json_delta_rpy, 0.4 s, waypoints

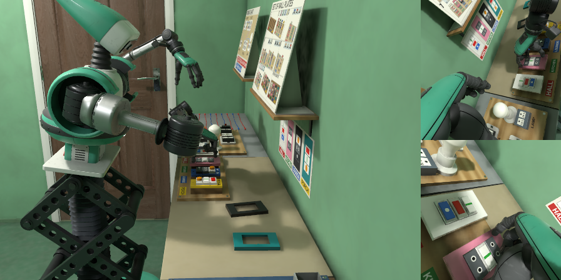R 393 112 61, 1 1 -100, 86 51 1, 56, tips 15 -2 124, 15 94 125, 6 43 74, -10 40 66, -22 39 59. L 319 368 303, 2 1 -100, -71 70 -1, 96, tips 15 12 123, 21 -106 124, 4 -106 125, -13 -107 122, -28 -104 102. Base. Camera 369 -1270 546, 3 96 -29, 100 -3 0

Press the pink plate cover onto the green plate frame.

{"right": {"position": {"x": -1.1, "y": -1.1, "z": -16.3}, "rotation": {"roll": -0.7, "pitch": 0.6, "yaw": 0.0}, "grip": 0.56, "thumb": {"thumb_x": 0.8, "thumb_y": 1.0, "thumb_z": 0.3}, "index": {"index_x": 0.3, "index_y": 0.6, "index_z": 0.0}, "middle": {"middle_x": 0.0, "middle_y": 0.0, "middle_z": 0.1}, "ring": {"ring_x": 0.0, "ring_y": -0.2, "ring_z": 0.1}, "little": {"little_x": 0.5, "little_y": 0.3, "little_z": -0.7}}, "left": {"position": {"x": 1.3, "y": 0.5, "z": -0.7}, "rotation": {"roll": 0.0, "pitch": 0.1, "yaw": 0.0}}, "base": {"forward": 0.1, "left": 0.0, "turn_left": 0.0}}
